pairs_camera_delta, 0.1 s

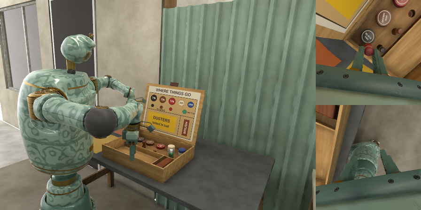R -113 222 933, -3 97 24, 3 24 -97, 53. L -145 118 1391, 21 96 20, -12 23 -97, 20. Base. Camera 599, 4 -97 -23

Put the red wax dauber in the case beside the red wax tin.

R: position x=+0 y=+0 z=+0 rotation rx=+0.1 ry=+0.0 rz=+0.0 | L: position x=+28 y=+11 z=-35 rotation rx=-0.2 ry=+0.1 rz=-0.2 grip=-6 | base forward=+0 left=+0 turn_left=+0.0
